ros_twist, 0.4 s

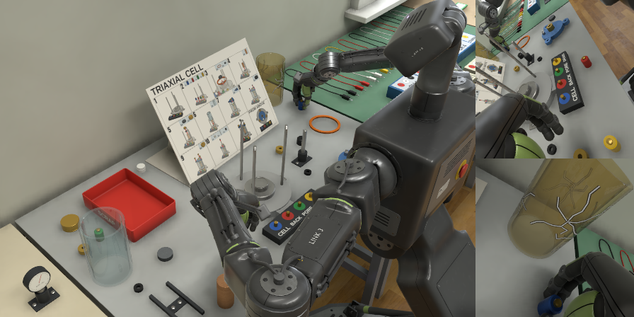R 563 -365 20, -1 -1 -100, 94 -34 -1, 15, tips 16 31 124, 24 62 125, 6 60 125, -10 40 63, -21 39 57. L 241 295 122, -2 1 -100, -22 98 1, 33, tips 15 -23 125, 23 -71 125, 6 -71 125, -10 -41 66, -22 -39 59. Base. Camera -288 909 965, 53 -59 -62, -74 -67 1

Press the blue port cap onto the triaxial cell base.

right_twist: {linear: {x: -0.033, y: 0.034, z: 0.070}, angular: {x: 0.00, y: 0.00, z: 0.07}}
right_gripper: {position: 0.000}
right_thumb: {thumb_x: 0.000, thumb_y: 0.000, thumb_z: 0.000}
right_index: {index_x: -0.001, index_y: -0.003, index_z: 0.000}
right_middle: {middle_x: 0.002, middle_y: -0.004, middle_z: 0.001}
right_ring: {ring_x: 0.000, ring_y: 0.000, ring_z: -0.012}
right_little: {little_x: -0.001, little_y: 0.002, little_z: -0.008}
left_twist: {linear: {x: -0.108, y: -0.036, z: -0.115}, angular: {x: -0.03, y: 0.01, z: -0.89}}
left_gripper: {position: 0.033}
left_thumb: {thumb_x: 0.000, thumb_y: 0.000, thumb_z: 0.000}
left_index: {index_x: 0.000, index_y: 0.000, index_z: 0.000}
left_middle: {middle_x: 0.000, middle_y: 0.000, middle_z: 0.000}
left_ring: {ring_x: 0.000, ring_y: 0.000, ring_z: 0.000}
left_little: {little_x: 0.000, little_y: 0.000, little_z: 0.000}
cmd_vel: {linear: {x: 0.000, y: 0.000}, angular: {z: 0.000}}
